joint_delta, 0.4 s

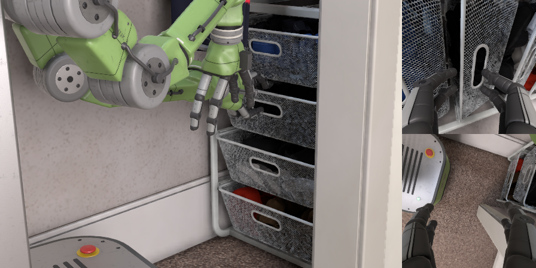R joints -22 -39 70 85 134 140 130, 380 -37 548, 7 18 -98, 93 36 13, 126, tips 18 -74 147, 18 74 147, -18 74 147, -18 -74 147. L joints -4 1 9 77 -39 -28 57, 678 230 479, 91 23 -34, -33 -8 -94, 45, tips 18 31 147, 18 -31 147, -18 -32 147, -18 31 147. Torso joints 359. Camera -368 -1058 897, 54 79 -30, 82 -57 -2

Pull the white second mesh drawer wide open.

L505537490463490511505489t500494500i500505500m500506500r500495500
